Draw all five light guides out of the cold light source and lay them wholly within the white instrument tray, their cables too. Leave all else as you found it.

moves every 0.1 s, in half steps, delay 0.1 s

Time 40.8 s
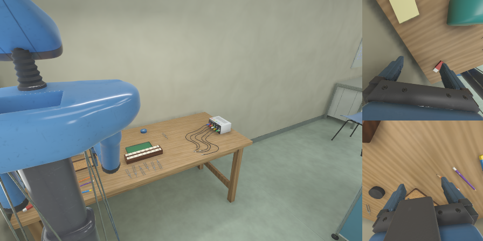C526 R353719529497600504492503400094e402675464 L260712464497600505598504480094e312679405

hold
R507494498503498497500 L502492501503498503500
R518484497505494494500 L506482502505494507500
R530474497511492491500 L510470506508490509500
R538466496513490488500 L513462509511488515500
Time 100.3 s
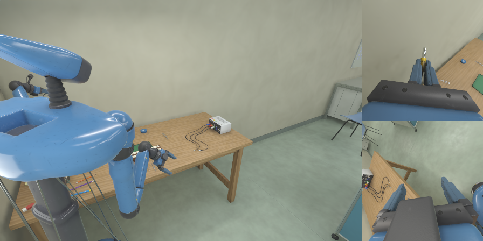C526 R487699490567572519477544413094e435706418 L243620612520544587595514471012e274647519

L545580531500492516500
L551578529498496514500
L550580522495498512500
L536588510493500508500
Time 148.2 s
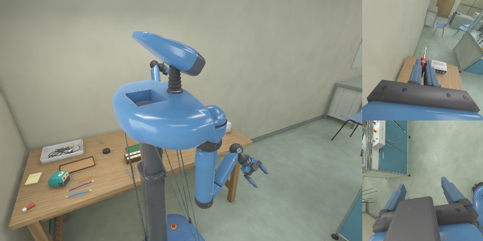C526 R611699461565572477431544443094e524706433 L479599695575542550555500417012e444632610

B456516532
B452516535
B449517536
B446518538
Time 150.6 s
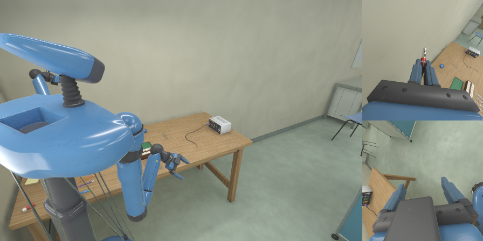C526 R507699479569572510466544417094e445706414 L281599624543542580588500452012e292632535

hold
hold
hold
hold
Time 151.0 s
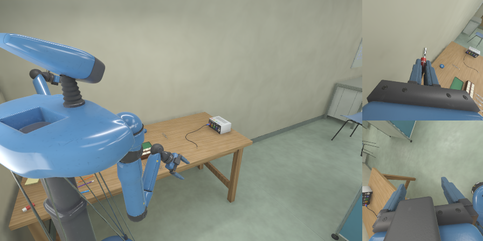C526 R506698479569572510466544417094e445706414 L280599623543542580588500452012e292632535

hold
hold
hold
hold
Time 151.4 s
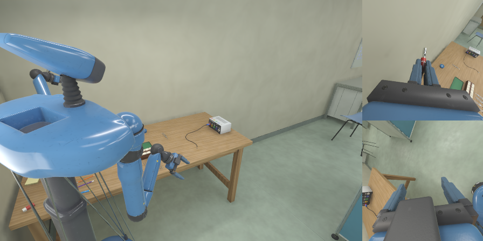C526 R507699479569572510466544417094e445706414 L281599624543542580588500452012e292632535

hold
hold
hold
hold
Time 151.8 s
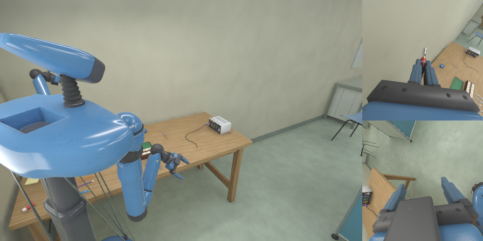C526 R507699479569572510466544417094e445706414 L280599623543542580588500452012e292632535

hold
hold
hold
hold
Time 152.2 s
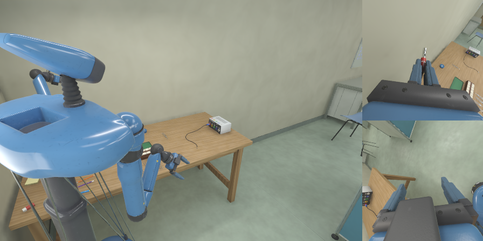C526 R507699479569572510466544417094e445706414 L280599623543542580588500452012e292632535

hold
hold
hold
hold
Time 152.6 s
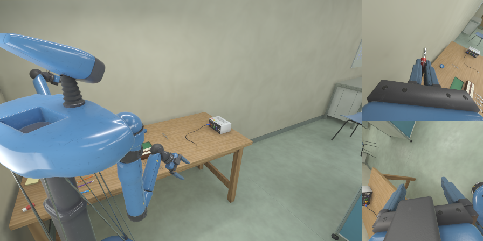C526 R507699479569572510466544417094e445706414 L280599623543542580588500452012e292632535

hold
hold
hold
hold
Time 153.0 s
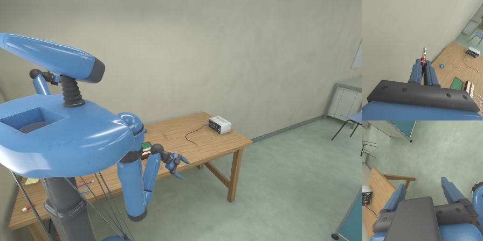C526 R507699479569572510466544417094e445706414 L280599623543542580588500452012e292632535

hold
hold
hold
hold
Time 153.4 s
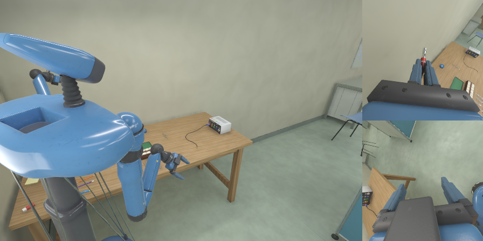C526 R507699479569572510466544417094e445706414 L280599623543542580588500452012e292632535

hold
hold
hold
hold
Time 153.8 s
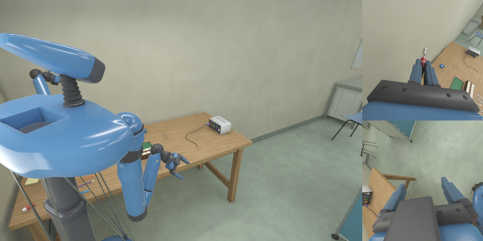C526 R507699479569572510466544417094e445706414 L280599623543542580588500452012e292632535

hold
hold
hold
hold
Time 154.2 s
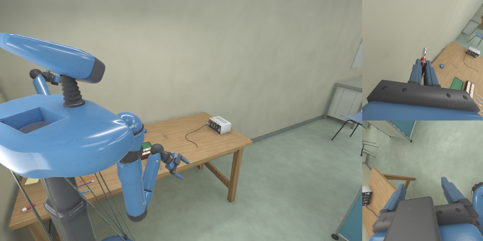C526 R507699479569572510466544417094e445706414 L280599623543542580588500452012e292632535

hold
hold
hold
hold
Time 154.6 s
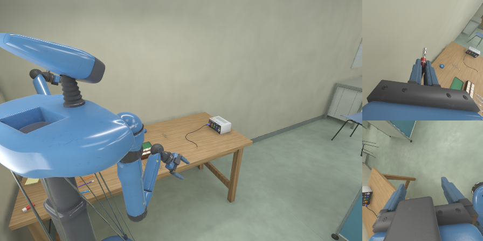C526 R507699479569572510466544417094e445706414 L280599623543542580588500452012e292632535

hold
L504518501499502502500
L509538502497504500500
L507558501496506502500
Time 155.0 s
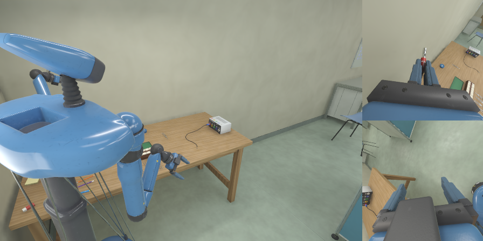C526 R507699479569572510466544417094e445706414 L281602624544543579587501451012e293634535

L503572497495508503500
L489582491495510503500
L474586485495510503500
L458586481493510505500
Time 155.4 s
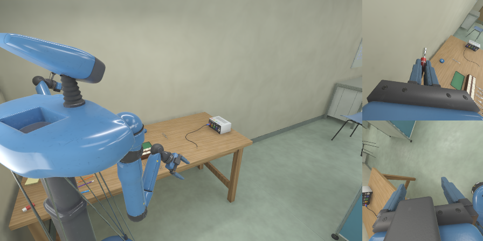C526 R507699479569572510466544417094e445706414 L281616623547546575585500447012e294641533

L449584482493508505500
L450582488495504506500
L451586492496502507500
L457588500498500509500
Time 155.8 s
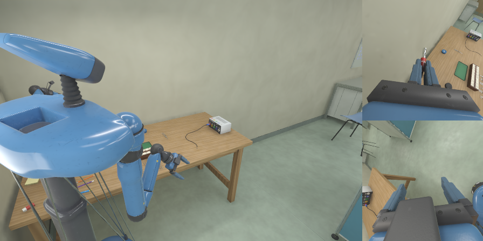C526 R506699479569572510466544417094e445706414 L269637619550551570581501442012e290645528

L462590504499498510500
L465592507499498510500
L469592505501496508500
L473594500501496508500
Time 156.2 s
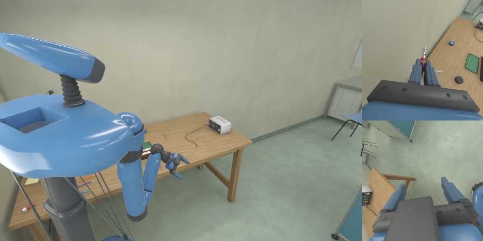C526 R507699479569572510466544417094e445706414 L262655620546555570581505442012e290647527

L480596493499496510500
L487594481499496513500
L494590471499494513500
L503588460499494510500
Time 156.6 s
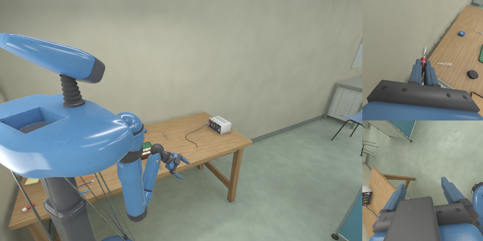C526 R506699479569572510466544417094e445706414 L258676618540558571582512444012e292656523

L513586455498496509500
L518584455495498506500
L521584458492496501500
L527586460490496496500
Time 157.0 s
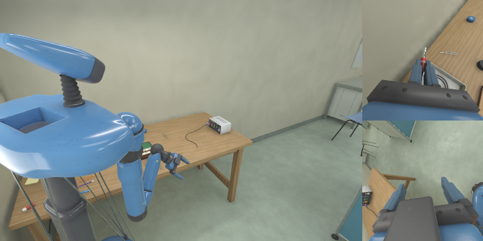C526 R507699479569572510466544417094e445706414 L260696609534562571583516446012e299672515

L530586460490496496500
L534582455488496495500
L538576451487496494500
L542568446488498495500
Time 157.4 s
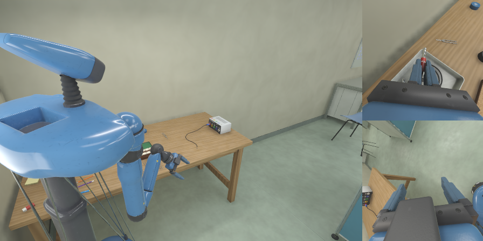C526 R506699479569572510466544417094e445706414 L266715600533567567585509448012e307683508

L543562445490498494500
L535554451492498493500
L526548461494498495500
L517540478
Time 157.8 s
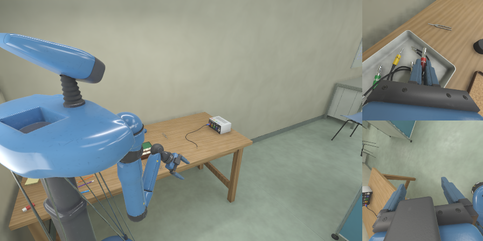C526 R507699479569572510466544417094e445706414 L276730587535570562587501450012e316693498

L508530491
L503514497
hold
L498500499
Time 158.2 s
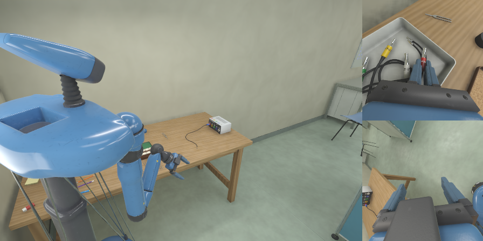C526 R507699479569572510466544417094e445706414 L277735585535571561587500450012e318694497

hold
L500500500
hold
L500500500500500500511
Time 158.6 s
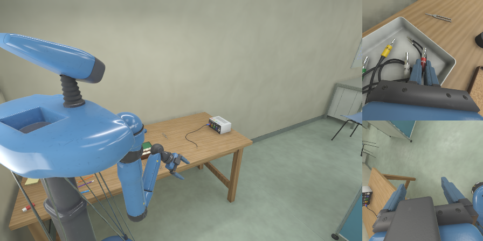C526 R507699479569572510466544417094e445706414 L277735585535571561587500450012e317694497

hold
hold
hold
hold
hold
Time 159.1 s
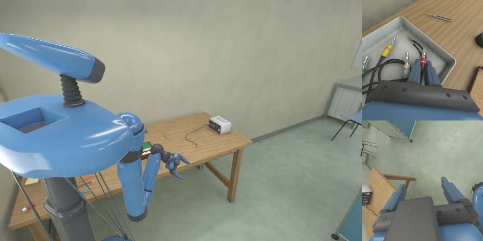C526 R507699479569572510466544417094e445706414 L277735585535571561587500450023e317694497

L500496500500500500503
L501480498
L504460498
L517446505
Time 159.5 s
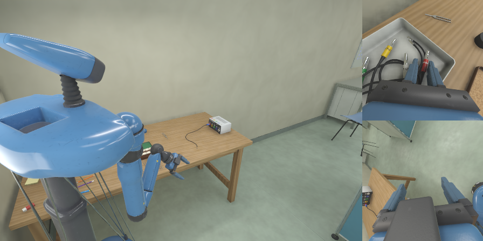C526 R507699479569572510466544417094e445706414 L277734585535571561587500450026e318694497

L534440516500502500500
L550440534500504500500
L565442547500506500500
L573450553500506500500
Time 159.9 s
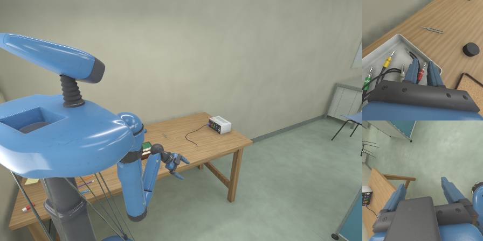C526 R507699479569572510466544417094e445706414 L286720590536571561586500449026e321694500

L576458556500504500500
L579464559500504500500
L580470560501506498500
L579474561501506498500
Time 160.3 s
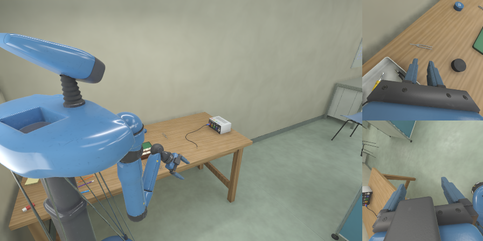C526 R507699479569572510466544417094e445706414 L301712602538571559584500446026e324693505

L579478561500506500500
L581482563500506500500
L582486561
L580486560500504500500
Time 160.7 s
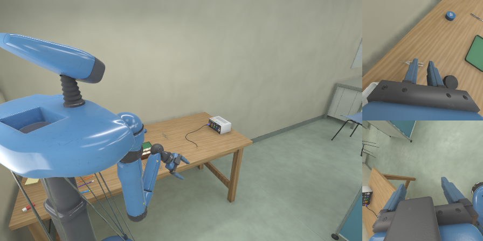C526 R507699479569572510466544417094e445706414 L321707617541571557581500442026e330689516

L577490557500506500500
L567494551
L555496543501502498500
L543496533501502498500
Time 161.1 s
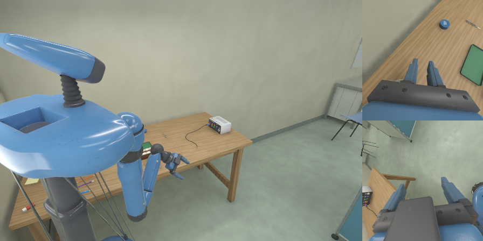C526 R507699479569572510466544417094e445706414 L335705629542571556580500440026e334685523

L530496524500502500500
L516498512
hold
hold
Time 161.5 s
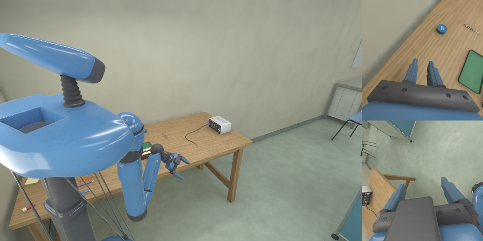C526 R507699479569572510466544417094e445706414 L342704634543571555579500439026e336683527

hold
L500500500 B501500500
B503499499
B505497497
B508495496
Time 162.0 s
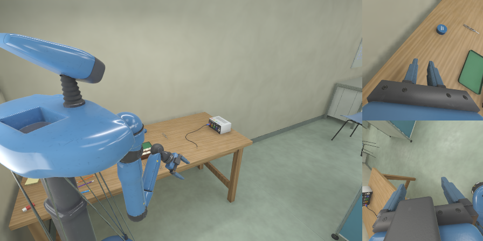C526 R507698479569572510465545417094e446706414 L343704635544571555579499438026e338683528

B511494495
B514493494
B517491493
B519490492
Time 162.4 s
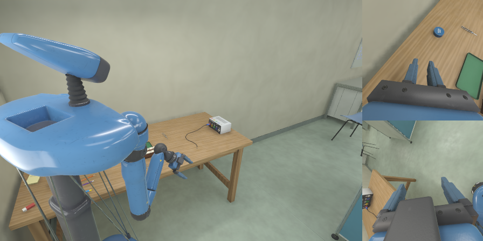C526 R513699480569572509464545418094e452706417 L352704639545571555578500437026e346683532

B521489490
B524488489
B527486488
B528485487
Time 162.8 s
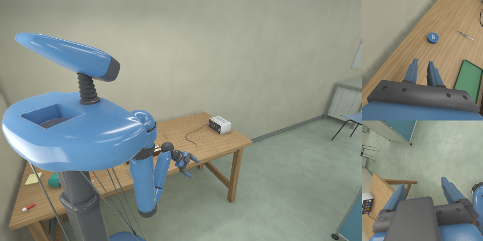C526 R524698482569572507462545419094e461706421 L368704646546571553576500435026e359683540

B530484486
B532483486
B534482485
L500500500 B535481484
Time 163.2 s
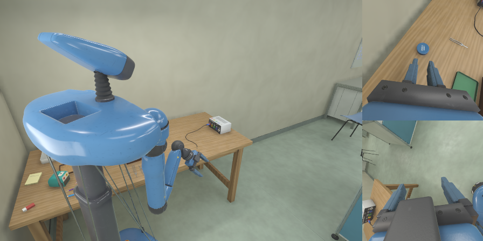C526 R538699484569572504459544421094e471706425 L388704654548571551573500432026e373683547

B536480483
B537480483
B538480483
B540479482
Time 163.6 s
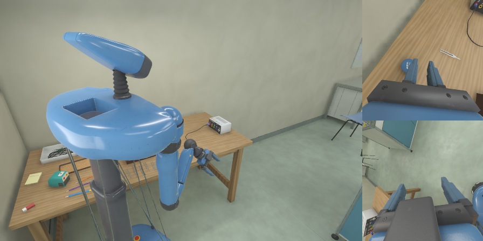C526 R556699486569572500455544423094e486706430 L415705663551571549570500428026e394683557

B540478482
B540478482
B540479482
B540479482
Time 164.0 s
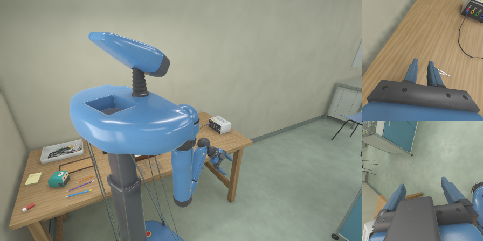C526 R576699488569572497450544425094e504706435 L445705672553571546566499425026e419683567

B540478482
B540478482
B539479482
B538480483
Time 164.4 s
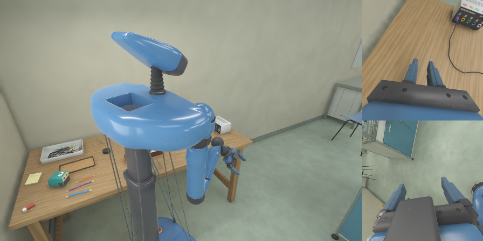C526 R597698487569572493446544428094e521706439 L476705678556571543561499421026e444683576

B537480483
B536481483
B534482484
B533483485
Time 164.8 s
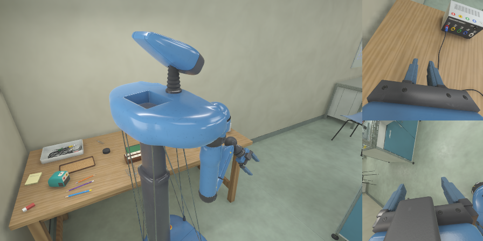C526 R618699486569572489442544432094e542706443 L508705684558571539556500417026e473683584

B531483486
B529484487
B528485488
B525487489
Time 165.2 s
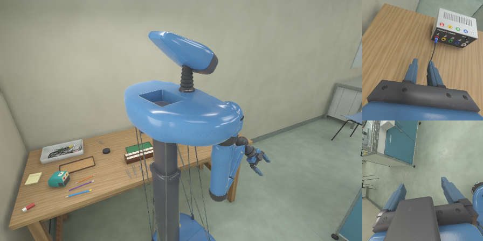C526 R632699485568572486440544434094e552706444 L530705686560571537553500415026e488683587

B523488490
B520490491
B518491492
B515492493
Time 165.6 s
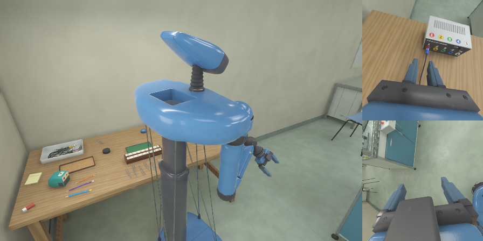C526 R643699483568572484437544436094e562706445 L548705688561571535551500414026e503683590

B513493494
B510495495
B507496497
B504498498
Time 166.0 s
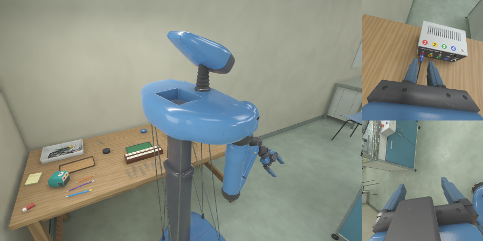C526 R651699482567572483436544437094e569706445 L559705689561571534549500413026e512683592

hold
hold
hold
hold
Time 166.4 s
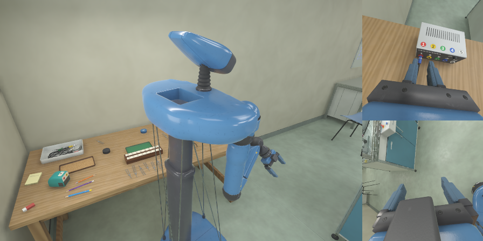C526 R651699482567572482436544437094e569706445 L560705689562571534549500413026e513683592

hold
L507518504
L515536508
L519552512
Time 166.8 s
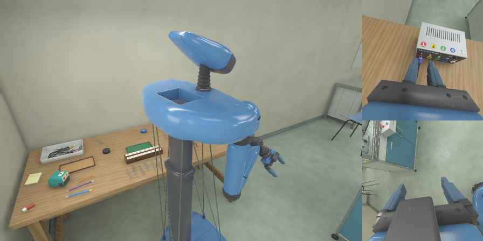C526 R651699481567572482436544437094e569706445 L561706689562571534549500413026e513683592

L522560514501502498500
L526564515
L525562517
L521554513502500501500
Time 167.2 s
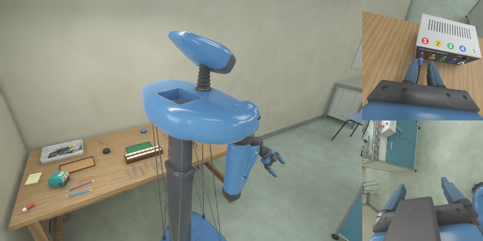C526 R651699482567572482436544437094e569706445 L566721692563571533548499412026e516680595

L518544510
L513530509
L508520507
hold
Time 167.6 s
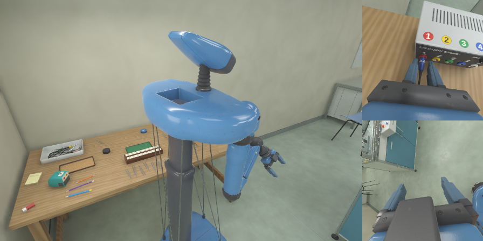C526 R651699482567572482436544437094e569706445 L570729695562571533547500412026e517677597

L500502500
hold
L500500500500500500474
hold
hold
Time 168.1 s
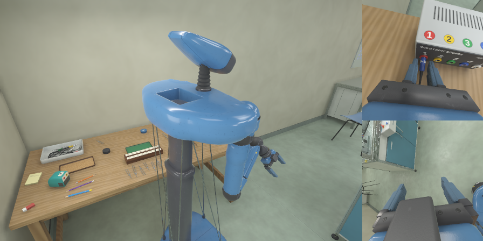C526 R651699481567572482436544437094e569706445 L570731695562571534548500412026e518676598

hold
hold
hold
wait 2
L485498492
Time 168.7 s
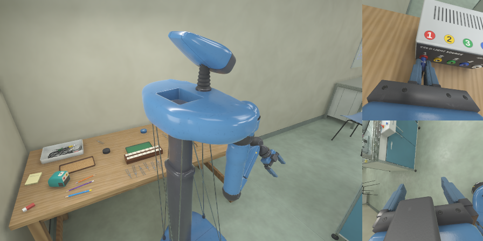C526 R651699482567572482436544437094e569706445 L570731695562571534548500412012e518676598

L472498486
L460498478
L455498476
L456496477
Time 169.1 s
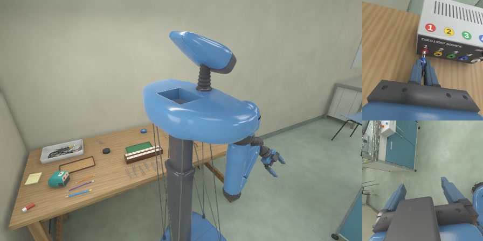C526 R651699482567572482436544437094e569706445 L563731691562571534548500412012e514682593

L466490481
L481476486
L492456491
L495436490
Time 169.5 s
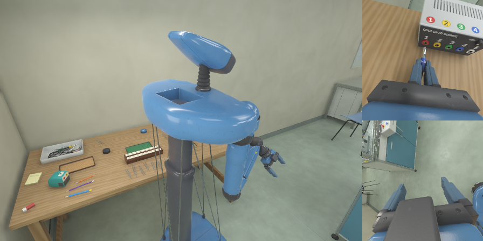C526 R651699482567572482436544437094e569706445 L558725688562571534548500412012e511685589

L492420491501500498500
L485410490501500496500
L475406489501500496500
L465406491502500494500
